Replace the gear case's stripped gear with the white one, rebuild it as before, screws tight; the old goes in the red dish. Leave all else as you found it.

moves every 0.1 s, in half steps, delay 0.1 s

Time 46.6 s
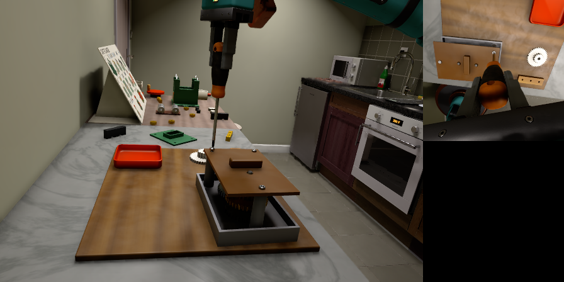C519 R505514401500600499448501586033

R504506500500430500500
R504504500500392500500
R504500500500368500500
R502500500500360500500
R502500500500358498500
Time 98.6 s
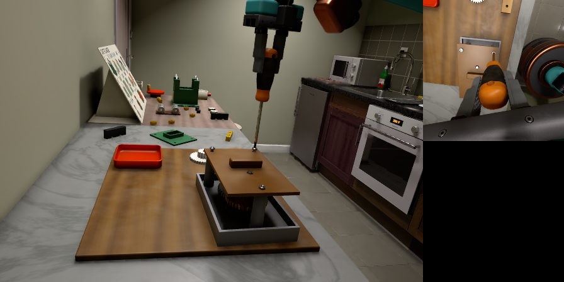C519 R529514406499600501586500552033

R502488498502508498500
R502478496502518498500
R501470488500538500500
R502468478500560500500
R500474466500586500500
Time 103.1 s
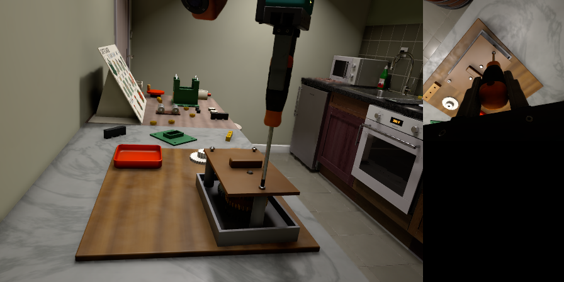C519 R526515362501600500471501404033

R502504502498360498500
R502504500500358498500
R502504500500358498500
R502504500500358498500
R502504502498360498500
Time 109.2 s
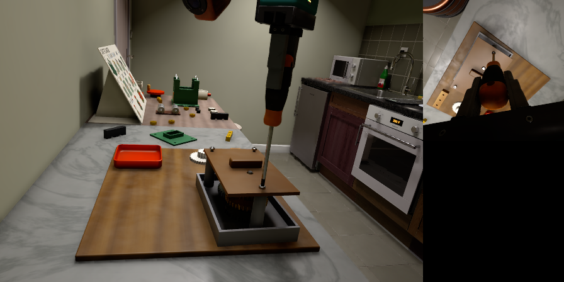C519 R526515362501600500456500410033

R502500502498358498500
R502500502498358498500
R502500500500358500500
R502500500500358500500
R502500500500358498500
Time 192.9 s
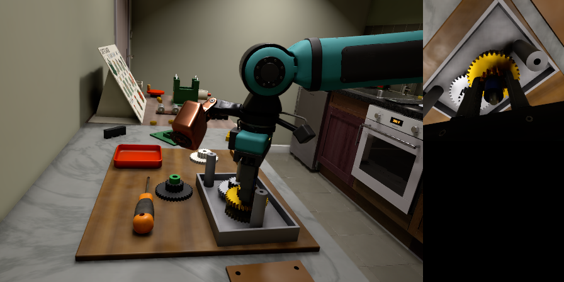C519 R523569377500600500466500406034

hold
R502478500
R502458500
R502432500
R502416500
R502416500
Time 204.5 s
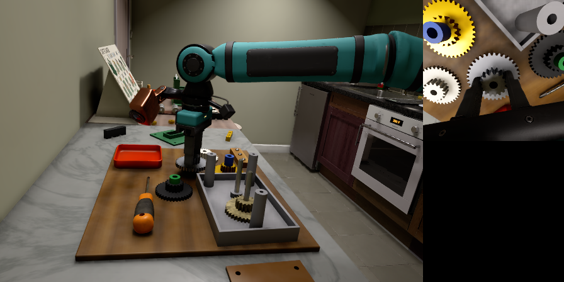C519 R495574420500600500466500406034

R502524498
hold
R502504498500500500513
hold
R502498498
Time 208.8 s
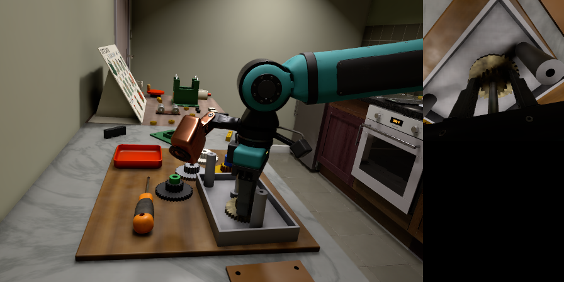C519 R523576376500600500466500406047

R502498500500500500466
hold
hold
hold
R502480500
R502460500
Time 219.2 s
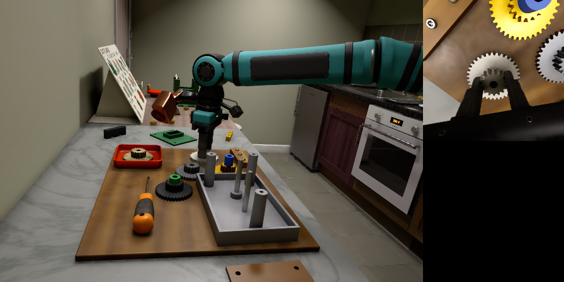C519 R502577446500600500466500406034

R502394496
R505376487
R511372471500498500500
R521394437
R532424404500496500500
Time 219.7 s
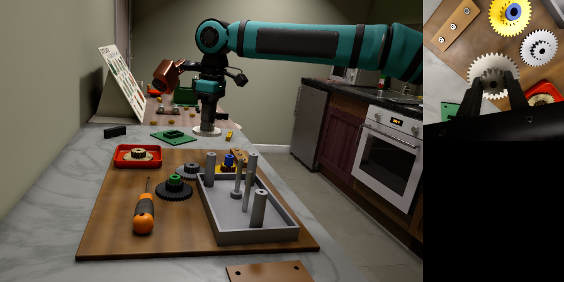C519 R503556444500600500467500406034

R539458379500496500500
R542482369500496500500
R541494365500496500500
R541498365500494500500
R541496365
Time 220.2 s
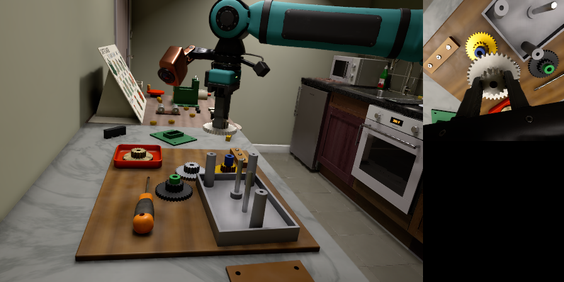C519 R511549419500600500469500405034

R543496364498494500500
R543496364
R543498364498496500500
R540500373500496500500
R536502387500496500500
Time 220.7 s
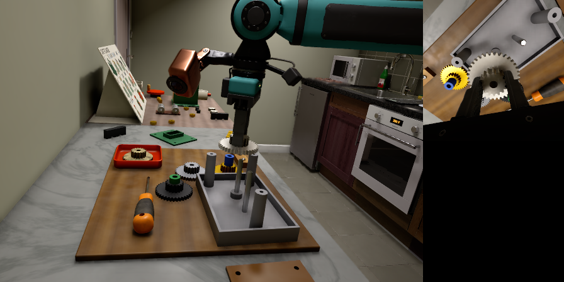C519 R519549390500600500473500404034

R527514419
R517524450498498500500
R508522479
hold
hold
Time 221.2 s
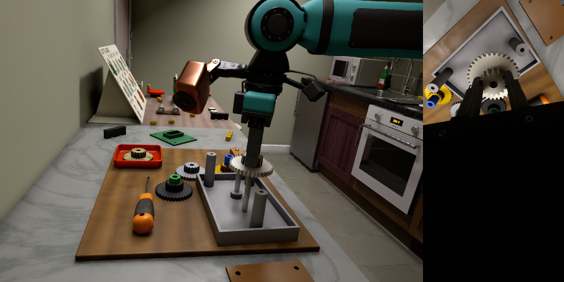C519 R523552376500600500475500403034

hold
hold
R502498500
hold
R502500502
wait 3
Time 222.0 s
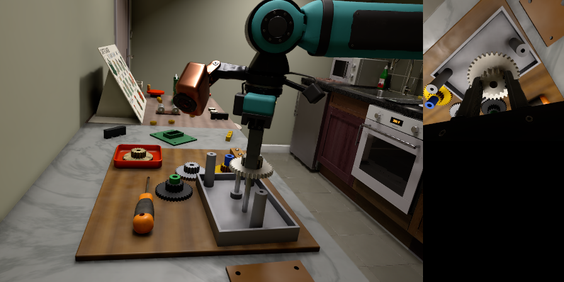C519 R523553377500600500475500403034

hold
R502504500
R500512500
R500522498
R500530500
R502536500
R502542500
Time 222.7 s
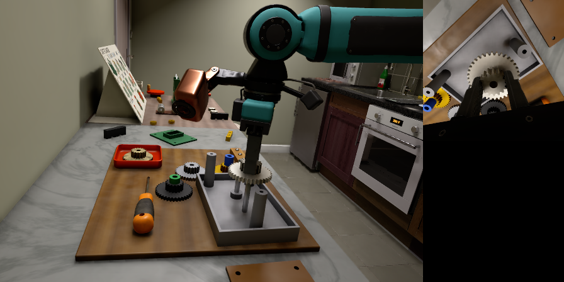C519 R523556376500600500475500403034

R502552500
R502564500
R502566500
R502562500
R502546500
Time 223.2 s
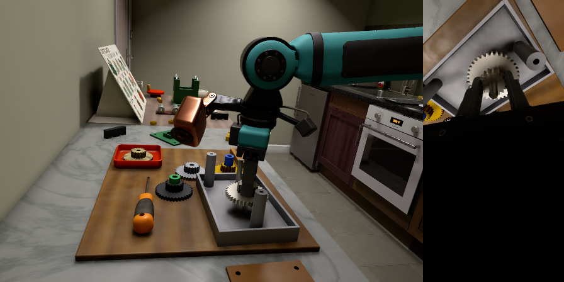C519 R523568377500600500475500403034

R502532500
R502516500
R502506500500500500513
hold
hold
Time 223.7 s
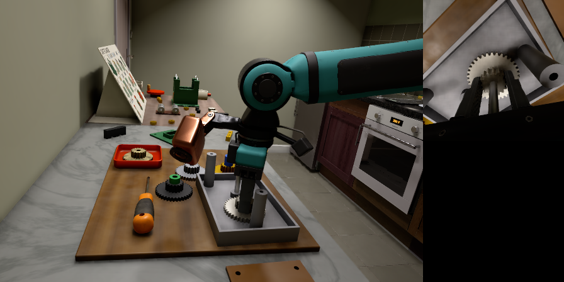C519 R523575377500600500475500403045

hold
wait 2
R502480500
R502460500
R502428500
R500404502
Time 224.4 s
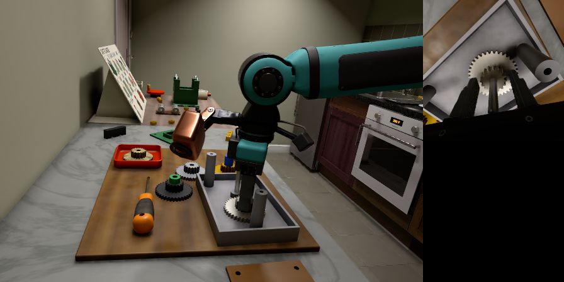C519 R523572376500600500475500403047

R493386513
R483388530500502500500
R464420560500504500500
R445458589500506500500
R431488608500506498500
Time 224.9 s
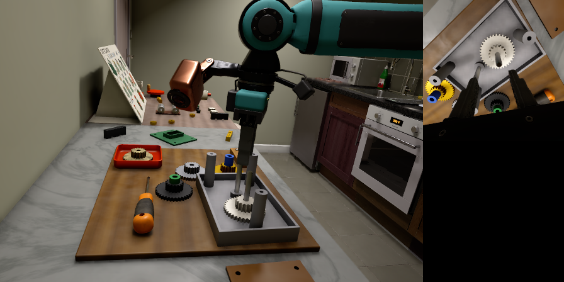C519 R519552382499600500473500404047

R426498615500506500500
R426498615502506500500
R428498615502506500500
R430510612502506500500
R433526606500506500500
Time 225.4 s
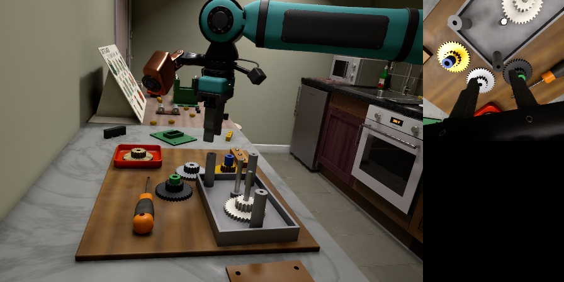C519 R503551406500600500469500405047

R450556580
R468578552
R487582524502502502500
R495566509
R500538500
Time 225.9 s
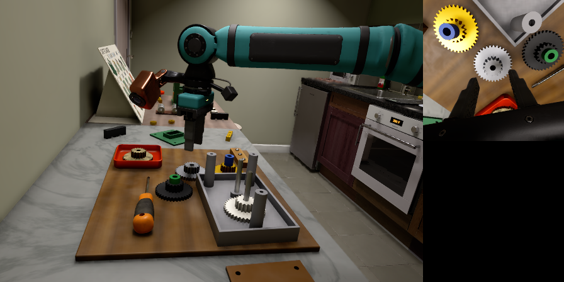C519 R495565420500600500467500406047

hold
R502502498500500500500
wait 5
R504496498
hold
hold
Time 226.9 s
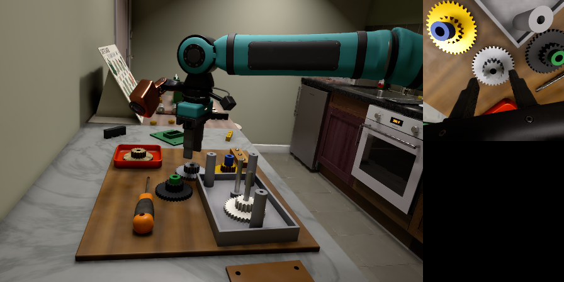C519 R494568420500600500466500406047

R502510498
R502526498
R502542498
R502548500
R504544500
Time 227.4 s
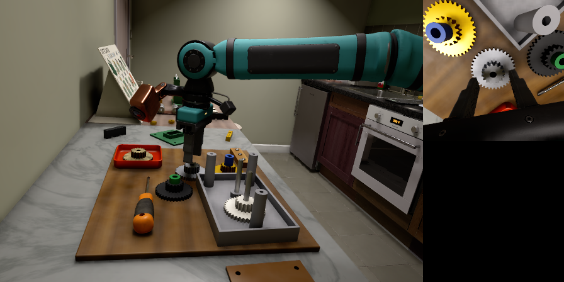C519 R495572420500600500466500406047

R502532500
R502516498
R502506498
hold
hold
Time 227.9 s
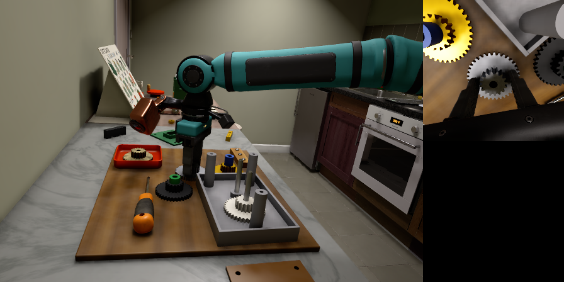C519 R495579420500600500466500406047

R502496498500500500460
R502496498500500500460
R502496498500500500466
hold
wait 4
R502478500
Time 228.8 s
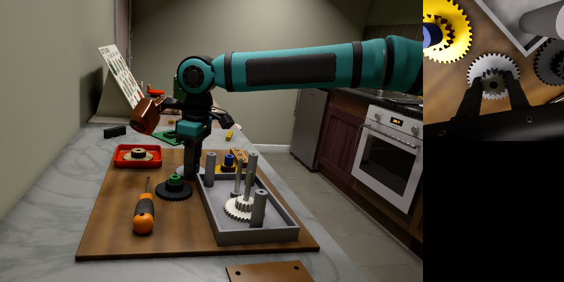C519 R495579420500600500466500406034

R502456500
R502418500
R506388495
R513370487
R525370471
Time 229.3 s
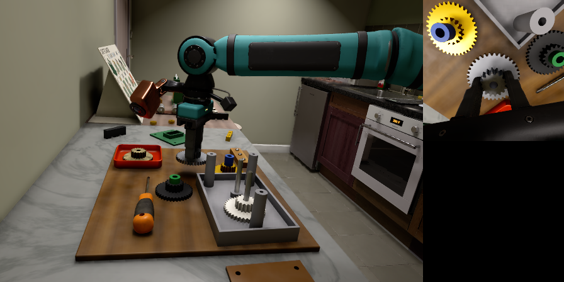C519 R495566420500600500466500406034

R546396445
R567428418
R586460400
R593480393
R589492398
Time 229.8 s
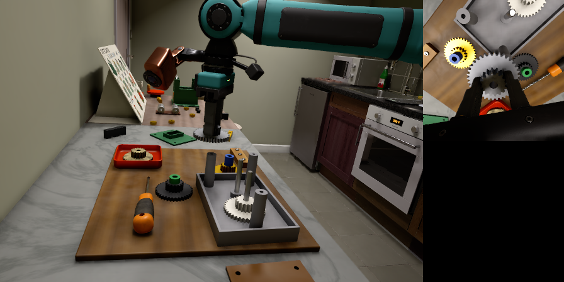C519 R507549406500600500466500406034

R580500407
R559514431
R538524458
R518522480
hold
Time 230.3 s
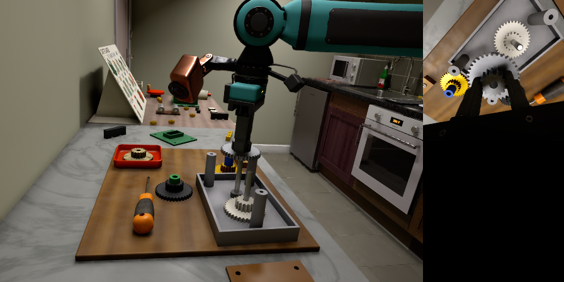C519 R520552391500600500466500406034

hold
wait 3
R502494502
hold
hold
hold
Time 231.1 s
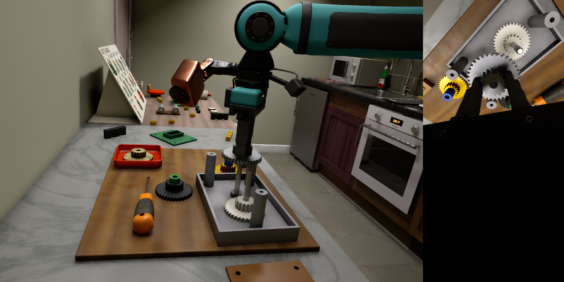C519 R520553390500600500466500406034

R502502500
R500510500
R500518500
R502522500
R502528500
R502536500
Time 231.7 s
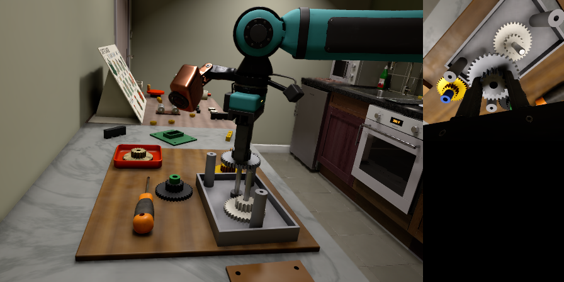C519 R520556390500600500466500406034

R502544500
R502552500
R502554500
R502552500
R502540500
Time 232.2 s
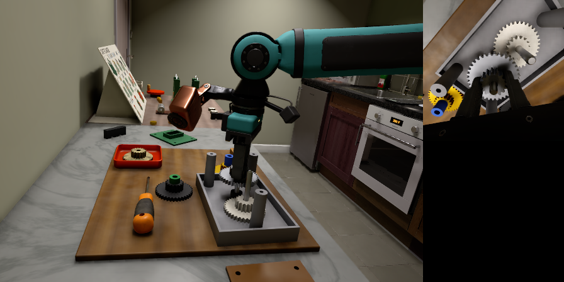C519 R520566390500600500466500406034

R502528500
R502512500
R502504500500500500513
R502500500
hold
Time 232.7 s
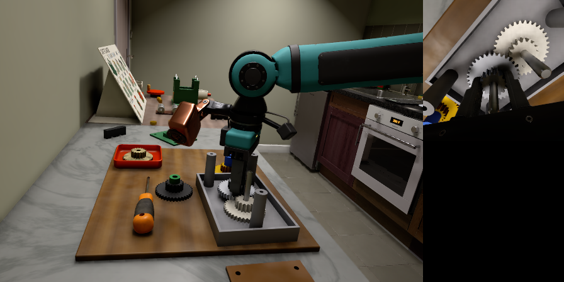C519 R520573390500600500466500406037

hold
hold
hold
R502480500
R502460500
R502426500
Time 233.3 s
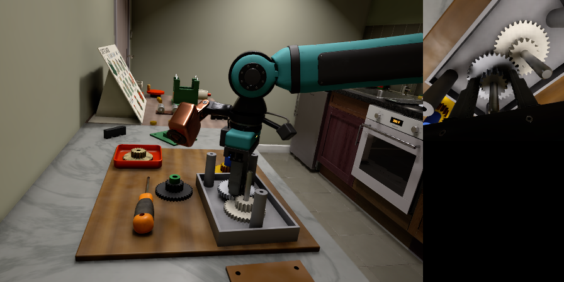C519 R520573391500600500466500406047

R502402504
R501396526
R498406555
R496440591
R495470615
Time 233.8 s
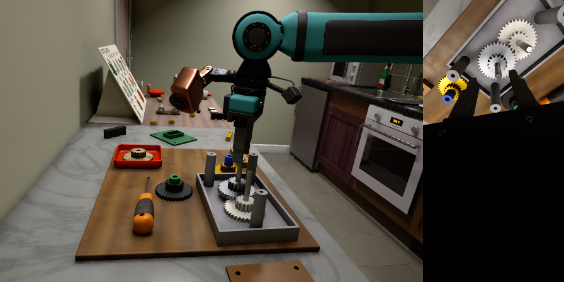C519 R520555394500600500466500406047

R494496631
R492512632
R494540609
R497566581
R499574544
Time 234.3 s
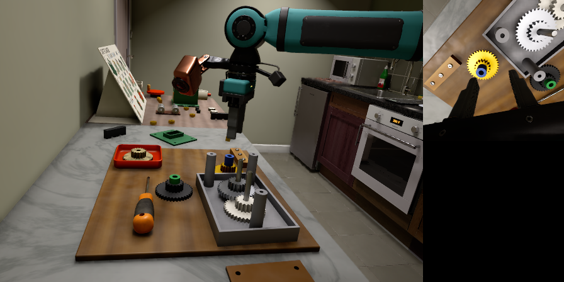C519 R518554420500600499466499406047

R502562520
R502538504
hold
hold
hold
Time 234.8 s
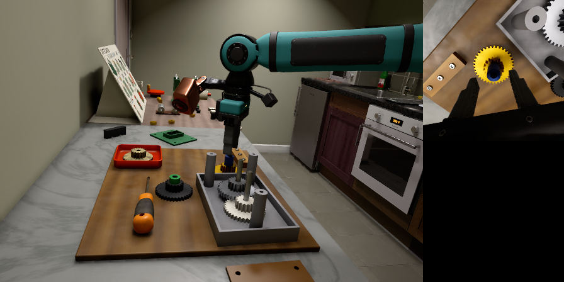C519 R518566426500600500466500406047

hold
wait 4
R502514498
R500532498
R500552498
R500562498
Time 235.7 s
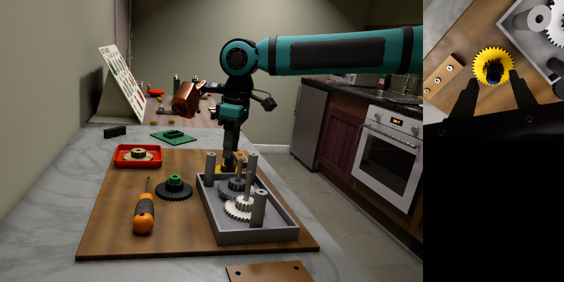C519 R518569425500600500466500406047

R502554498
R502540498
R502520498
hold
hold
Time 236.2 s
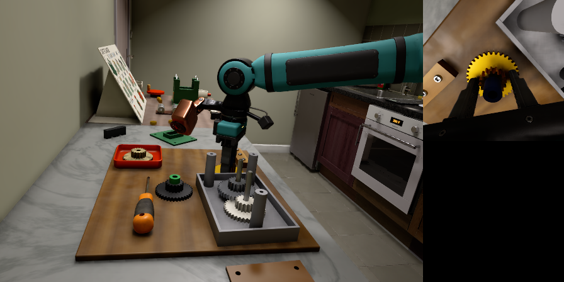C519 R518579425500600500466500406047

hold
R502498500500500500460
R502498500500500500460
R502498500500500500460
R502498498500500500490
R502498498500500500490
R502498498500500500490
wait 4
R502480500
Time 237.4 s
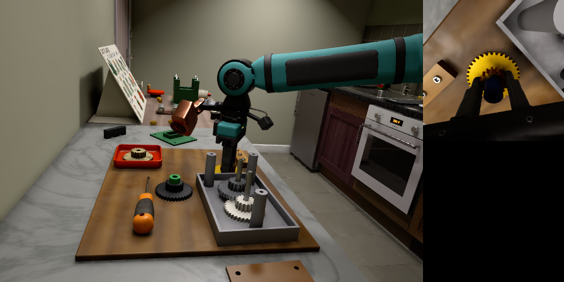C519 R518579425500600500466500406034

R502458500
R502422498
R504394496
R504372485
R507368469
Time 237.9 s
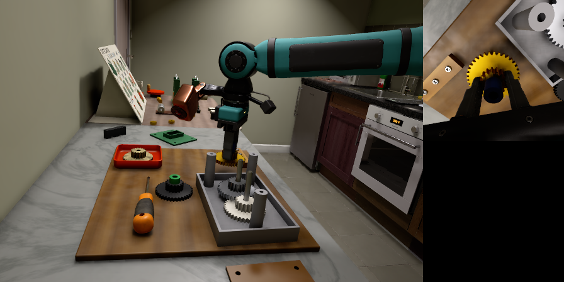C519 R518567425500600500466500406034

R509390435
R511422400
R514456376
R517480363
R517492361
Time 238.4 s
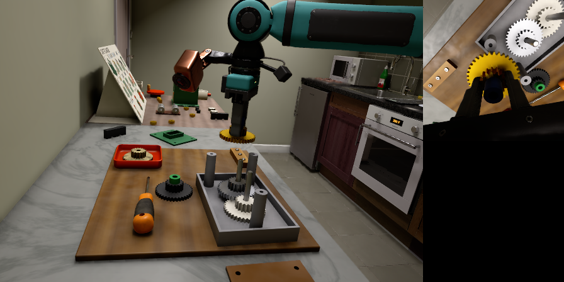C519 R520549408500600500466500406034

R517496359
R516498367
R513502382
R511512414
R506524447
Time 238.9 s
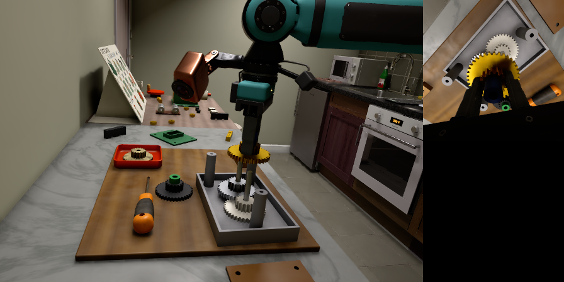C519 R523549381500600500466500406034

R504522477
hold
hold
hold
hold
hold
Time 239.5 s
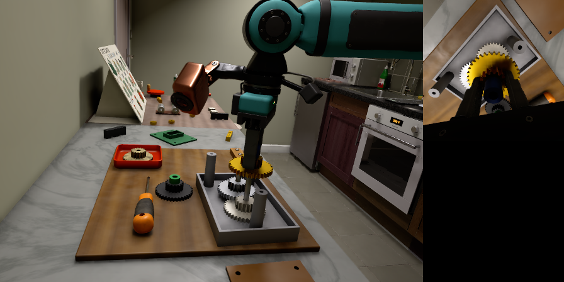C519 R523553376500600500466500406034

hold
R502496502
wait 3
R504502500
R504510500
R504520500
R502526500
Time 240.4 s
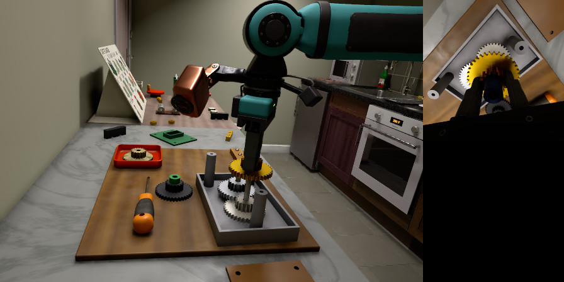C519 R523555377500600500466500406034

R502534500
R502540500
R502546500
R502550500
R502542500
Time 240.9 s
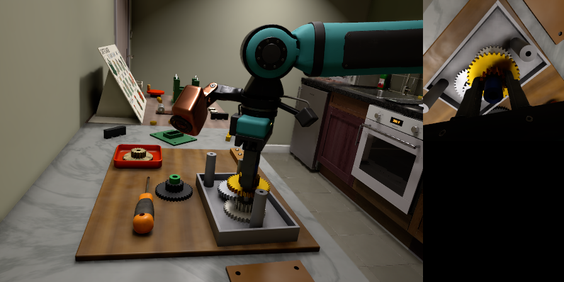C519 R523564377500600500466500406034

R502530500
R502514500
R502506500500500502513
hold
hold
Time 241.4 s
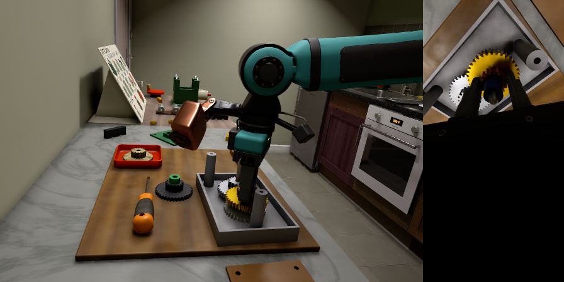C519 R523569377500600500466500406047

hold
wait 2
R502478502
R502454502
R500418502
R491398505
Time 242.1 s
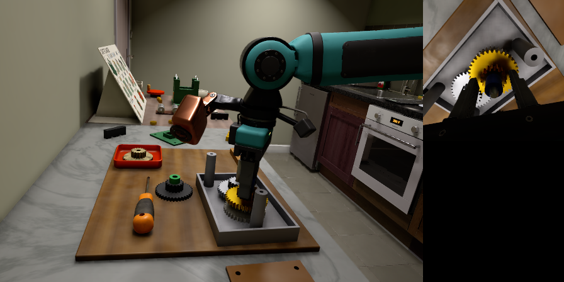C519 R523565377500600500466500406047

R456410523
R418438543
R388472559
R375490566
R373504568
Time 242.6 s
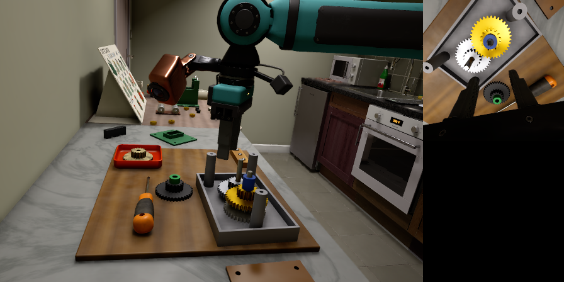C519 R509551384500600500466500406047

R379520566
R403552553
R432582536
R466586518
R487572508
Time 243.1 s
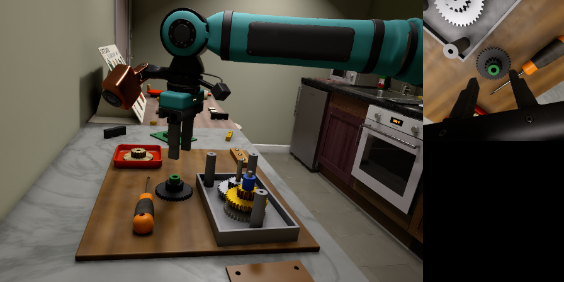C519 R488560395500600500466500406047

R498542502
hold
hold
hold
hold
R502512498
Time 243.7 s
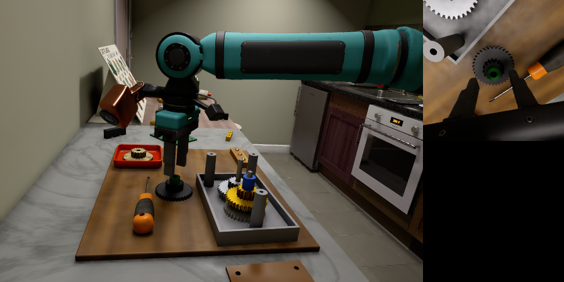C519 R487568395500600500466500406047

R502528498
R502544500
R502550500
R502544500
R502532500
